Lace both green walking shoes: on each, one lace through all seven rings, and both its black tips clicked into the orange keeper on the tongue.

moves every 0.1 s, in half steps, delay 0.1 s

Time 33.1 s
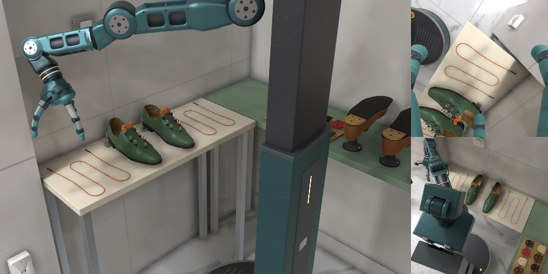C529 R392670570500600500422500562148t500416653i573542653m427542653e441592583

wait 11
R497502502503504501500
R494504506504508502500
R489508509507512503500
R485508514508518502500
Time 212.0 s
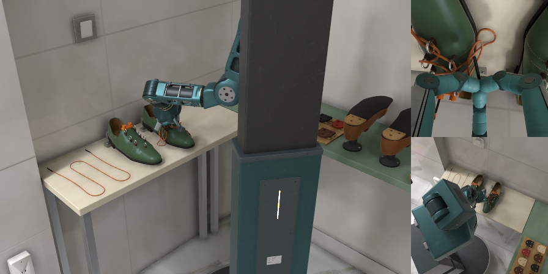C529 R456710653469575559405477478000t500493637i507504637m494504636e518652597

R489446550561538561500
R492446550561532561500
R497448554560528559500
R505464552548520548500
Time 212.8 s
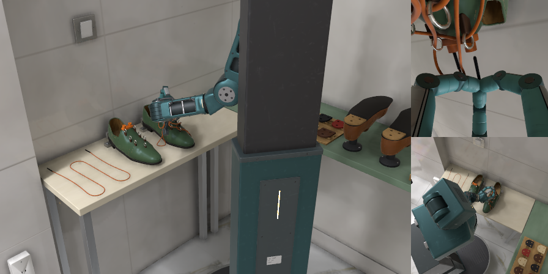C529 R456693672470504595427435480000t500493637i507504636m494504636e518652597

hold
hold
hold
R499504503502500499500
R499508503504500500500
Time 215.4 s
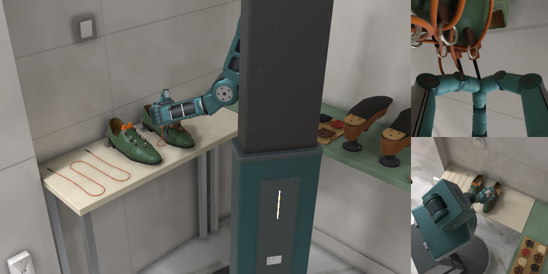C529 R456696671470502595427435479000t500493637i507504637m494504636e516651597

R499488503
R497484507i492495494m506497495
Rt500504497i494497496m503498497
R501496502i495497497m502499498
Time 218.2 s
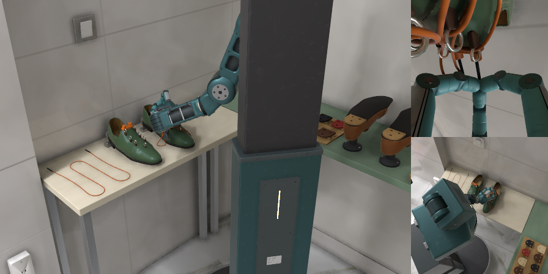C529 R456696671470496595425439474000t500492637i507504637m493504636e513650598

R500514500t500505497i494497496m504498497
Rt500505496i493496495m505497496
Rt500506496
Rt500507495i492495493m506496495
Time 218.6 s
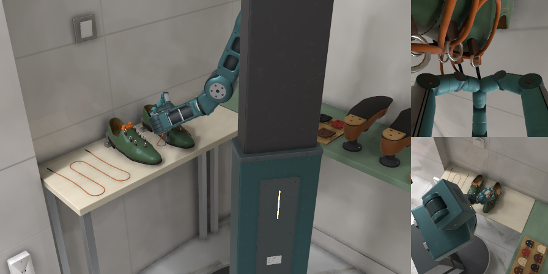C529 R456697671470495595425439474000t500492637i507504637m493504636e511649598

Ri491495493m507496495
Rm507496494
R502500499t500504496i494497495m504498496
R502494499t500498498i501500498m498501499
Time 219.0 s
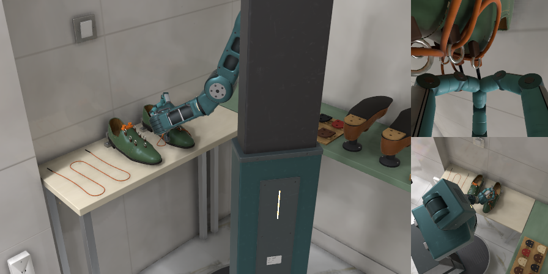C529 R456698671470495595425439474000t500493637i507504637m493504636e511649598

Rt500493499i505503499m494503500
R502496499t500493500i506503500m494503501
R503496491
R507496481m498501501
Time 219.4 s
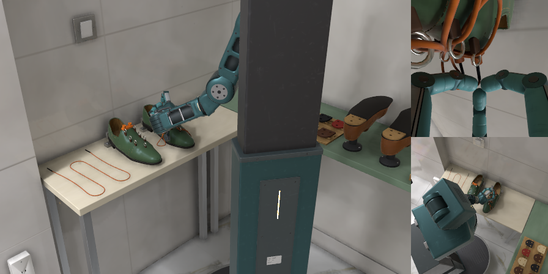C529 R456697671470496595425439474009t500487636i511506636m489506635e512650598

R508496476
R508498476
R505498485
hold
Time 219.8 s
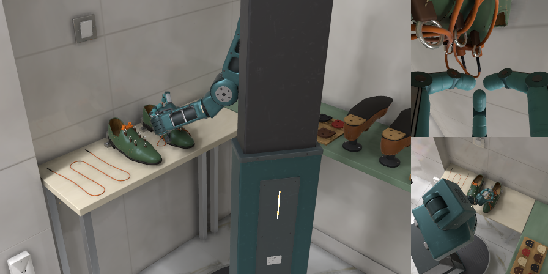C529 R458696667470496595425439474013t500485636i513507636m487507636e515651596

R500500500
hold
R502498499499502503500
R511490498495506508500
R527480497491512515500
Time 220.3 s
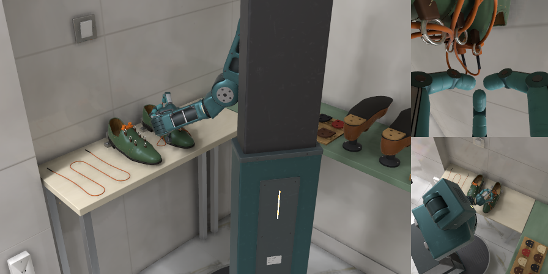C529 R458696666471496595425438474013t500485636i513507636m487507636e516651595

R551476498481524534500
R574476500473534551500
R582478502470540560500
R585480502472542563500
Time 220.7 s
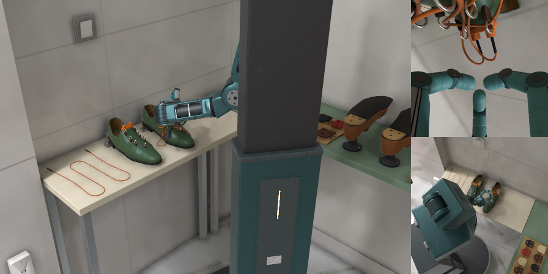C529 R468692666486503599438422494013t500485636i513508636m487507636e526653594

R583480503475544564500
R584480505476546566500
R583480506480548565500
R581480504483552566500
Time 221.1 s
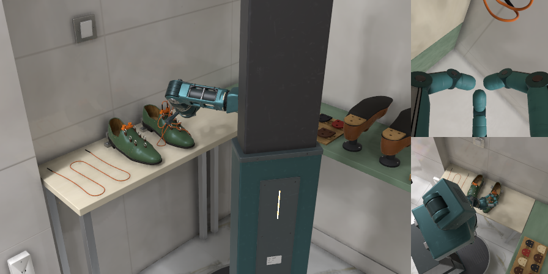C529 R486689666511522597482405524013t500485636i513508636m487507636e538655591

R581480504484554563500
R581480504487556561500
R581480507490560559500
R581480507491564556500
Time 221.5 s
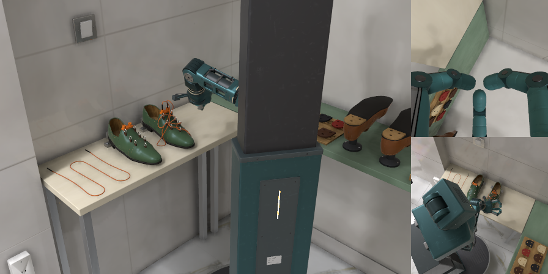C529 R503685667531543585536412532013t500485636i513508636m487507636e546654586

R581480507490566554500
R581482507492568550500
R581482507493572548500
R581480507492574543500
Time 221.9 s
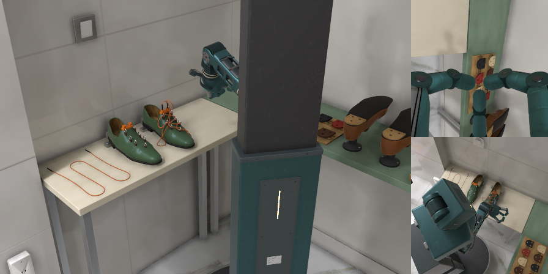C529 R520682668544564563577436510013t500485636i513508636m487507636e546654582

R579480508493576540500
R580482510492578536500
R582484509490580533500
R579484508488578529500
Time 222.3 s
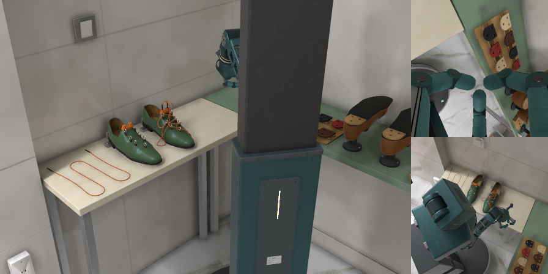C529 R537679668549581533586461468013t500485636i513508636m487507636e541654587

R562488508491562523500
R544492505494542516500
R522496500495522508500
hold
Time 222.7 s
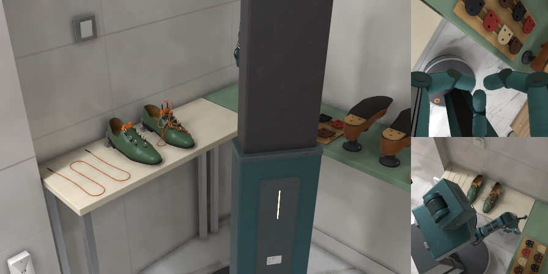C529 R550676669542591506570472435013t500485636i513508636m487507636e539654598

hold
hold
hold
B500500502
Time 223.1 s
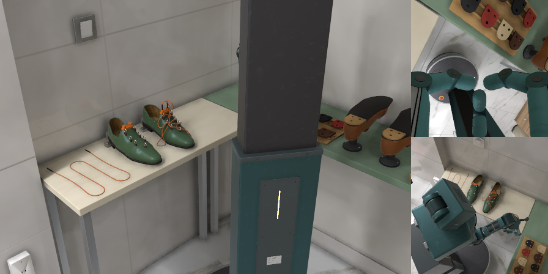C529 R551676669541591504568472432013t500485636i513508636m487507636e539654599

B500500506
B500500512
B500500518
B500500523
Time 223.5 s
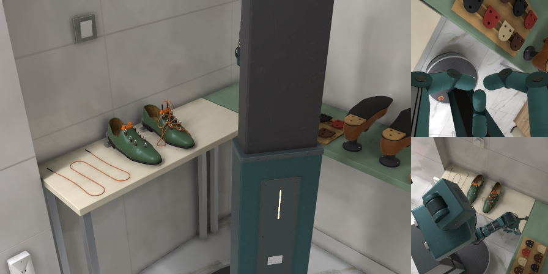C529 R549676669541591505570472434013t500485636i513508636m487507636e539654599

B500500527
B499500531
B499500536
B499500541
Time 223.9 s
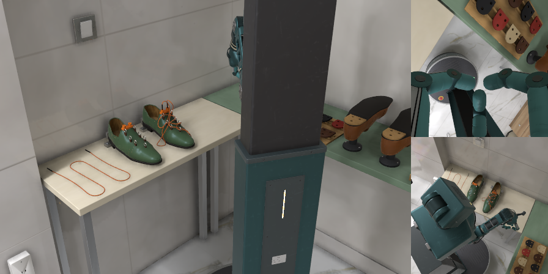C529 R541676669541591508575472440013t500485636i513508636m487507636e537654598

B500500546
R498500501 B500500550
R498500501 B500500554
B499500558
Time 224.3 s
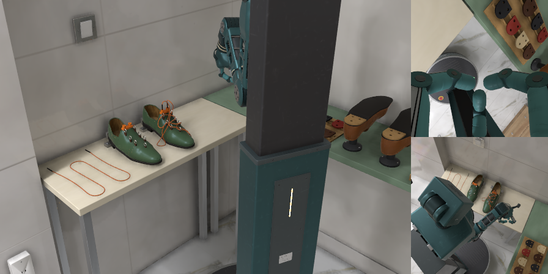C529 R528676668539591513582472450013t500485636i513508636m487507636e534654597

B499500562
B499500566
B499500569
B499500572
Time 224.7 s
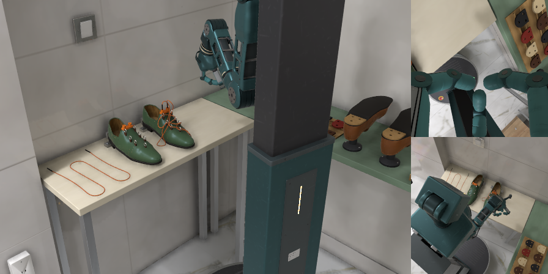C529 R511676663536591520590472466013t500485636i513508636m487507636e529654595

B499500575
B500500578
R499500498 B499500581
B499500583
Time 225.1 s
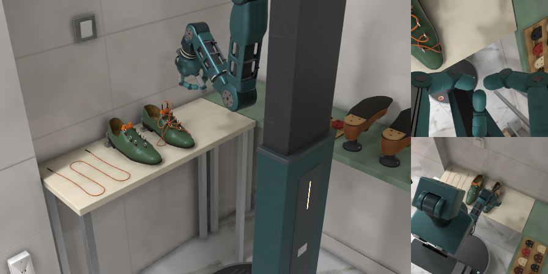C529 R492676654531591528595472486013t500485636i513508636m487507636e525654591

B499500586
B499500588
B499500589
B499500590
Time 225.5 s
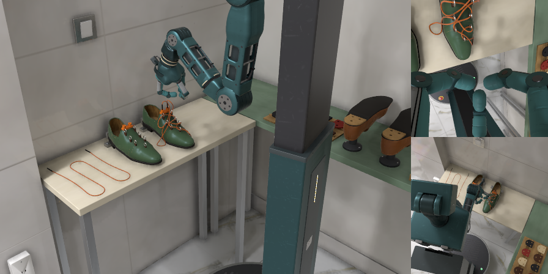C529 R473676638524591534595472509013t500485636i513508636m487507636e520654586

B499500591
B499500593
B499500593
B499500593
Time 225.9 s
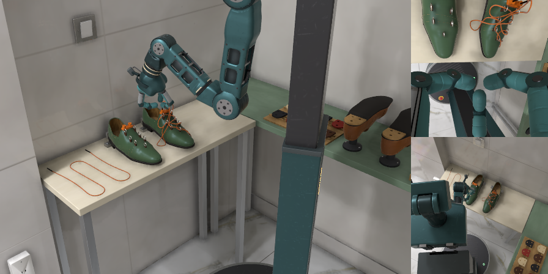C529 R458676617514591539590472534013t500485636i513508636m487507636e518654579

B499500593
B499500593
B499500592
B499500592
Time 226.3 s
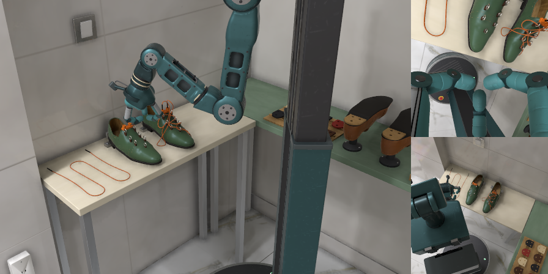C529 R449676593503591542578472556013t500485636i513508636m487507636e516654572

B499500590
B499500588
B499500587
B499500586
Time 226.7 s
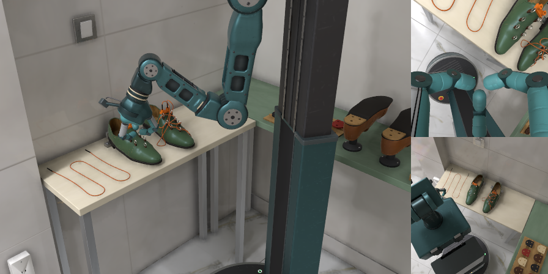C529 R447676569493591541561472574013t500485636i513508636m487507636e517654565

B499500583
B499500580
B499500577
B499500574
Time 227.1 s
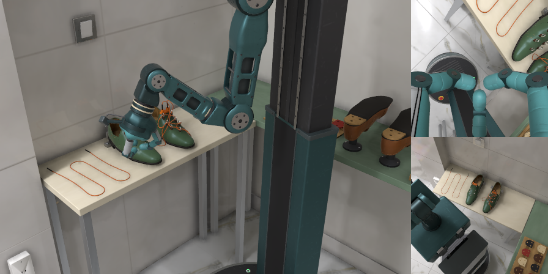C529 R450676546483591538542472586013t500485636i513508636m487507636e520654558

B499500572
B499500568
B499500564
B499500560
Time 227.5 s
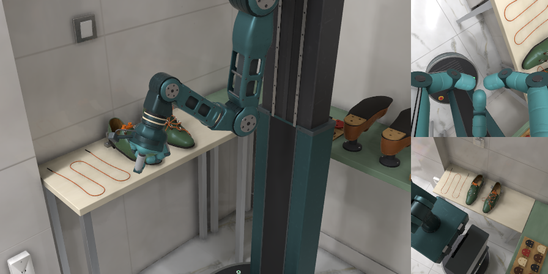C529 R457676528476591534524472593013t500485636i513508636m487507636e523654554

B499500557
R498500501 B500500552
B500500548
B500500544
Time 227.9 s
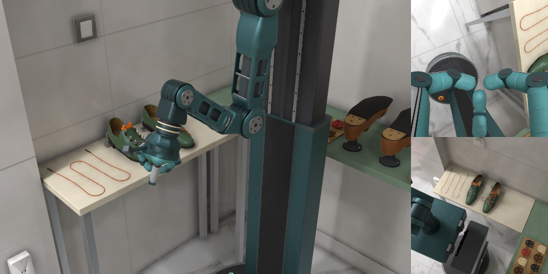C529 R465676514471591530509472595013t500485636i513508636m487507636e526654550

B499500539
B499500534
B499500529
B500500525
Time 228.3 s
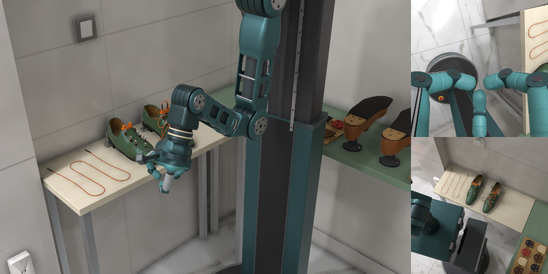C529 R472676506468591526499472596013t500485636i513508636m487507636e528654548

B500500520
B500500515
R498500501 B500500510
B500500505
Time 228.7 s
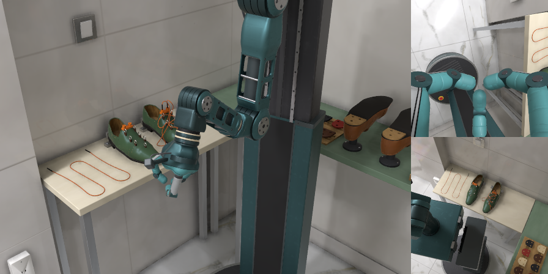C529 R475676502466591525494472596013t500485636i513508636m487507636e530654547

B501500498
B502500489
B504500478
B506500467
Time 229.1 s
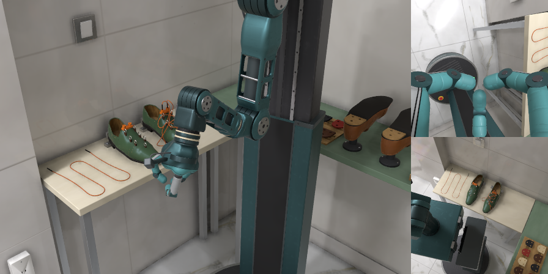C529 R474676503466591525495472596013t500485636i513508636m487507636e530654547

B509500457
R498500501 B510500448
B512499440
R498500501 B513499432
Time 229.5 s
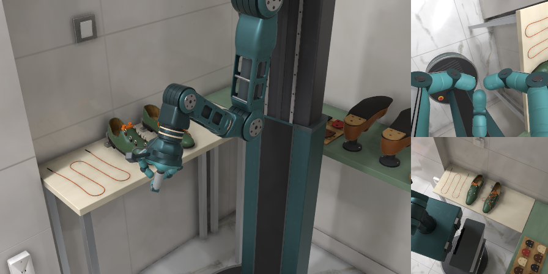C529 R464676510470591529507472596013t500485636i513508636m487507636e525654546

B515499427
B516499422
R498500501 B517499418
B517499414
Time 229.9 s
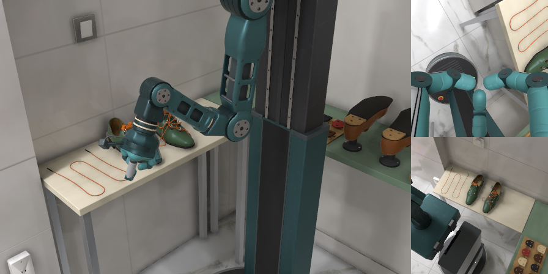C529 R449676523477591535527472592013t500485636i513508636m487507636e517654546

B517499413
B517499413
B517499415
B516499417
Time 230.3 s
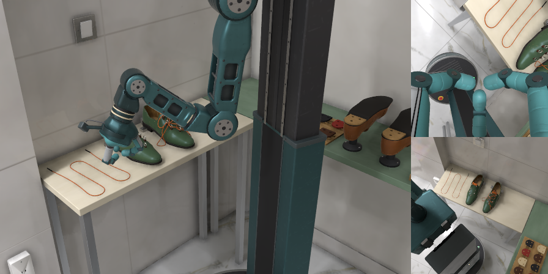C529 R436676543486591539548472583013t500485636i513508636m487507636e508654548

B515499421
B514499427
B513499434
B512499443
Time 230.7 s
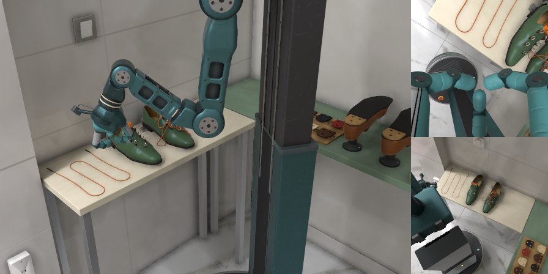C529 R429676562495591541565472570013t500485636i513508636m487507636e500654552

B510499451
R501500497 B508499461
B506499471
B504500482
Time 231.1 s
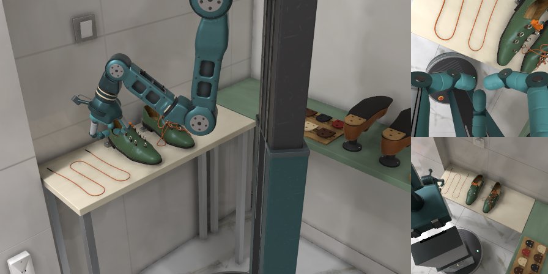C529 R427676574500591542574472561013t500485636i513508636m487507636e496654556

B502500492
hold
hold
R501500516498508504500 B500500500
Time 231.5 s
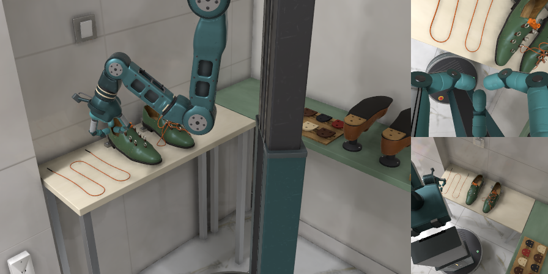C529 R427676577501591542575472559013t500485636i513508636m487507636e495654557

R501500535495518508500
R502500565492534513500
R503498589489546516500
R504498602489554519500
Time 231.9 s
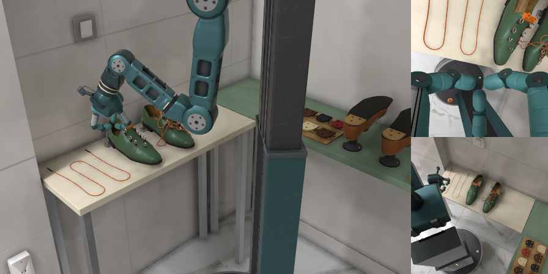C529 R427676586502593537586479547013t500485636i513508636m487507636e495654557

R505498604489556519500
R505500604489556519500
R504500605489558519500
R504500605489558519500
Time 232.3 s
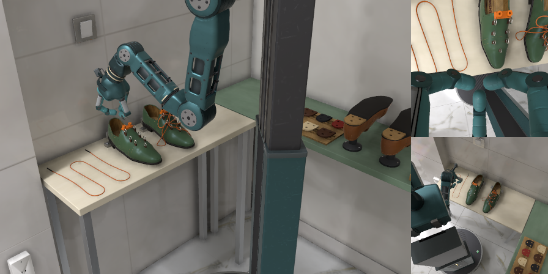C529 R428676607502596527599495511013t500485636i513508636m487507636e493654562

R504498605489556519500
R504498602489556516500
R505500597488554515500
R504500576492542513500
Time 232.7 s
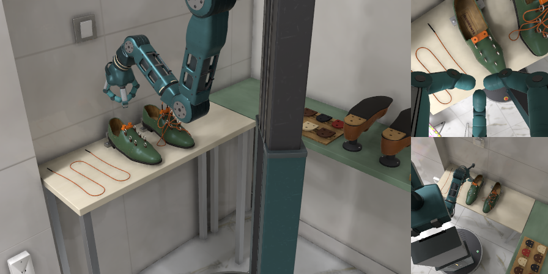C529 R429676628499598518595506470013t500485636i513508636m487507636e488652570

R502500551495528508500
R501498523
R499498506501504502500
hold
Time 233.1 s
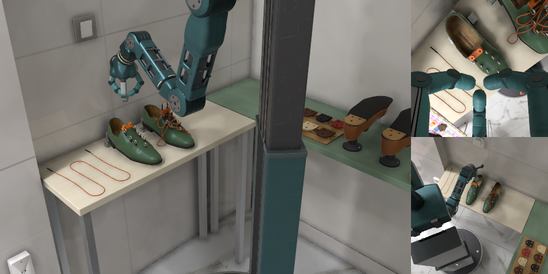C529 R429676637497599514588509454013t500485636i513508636m487507636e485650576

hold
R493512497500498500500
R481528493497496499500
R465554487493492497500
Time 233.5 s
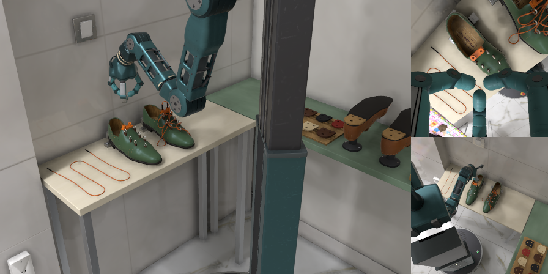C529 R428678636497599515589510455013t500485636i513508636m487507636e485650575

R450574482493488497500
R441588479491486497500
R438592478491486497500
R438592478491488497500
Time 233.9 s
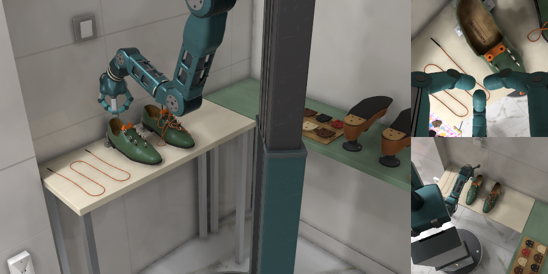C529 R418693632499600508592504461013t500485636i513508636m487507636e482650576

R437594476492488498500
R438590478493488500500
R444584479493488500500
R460564483494490502500
